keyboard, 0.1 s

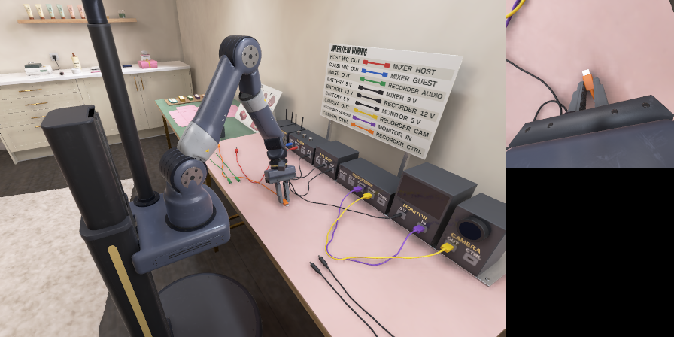R 112 593 778, 15 91 -39, -94 0 -35, 16. Base. Camera 1429, -1 51 86, 100 1 0

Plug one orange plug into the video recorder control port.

> z11
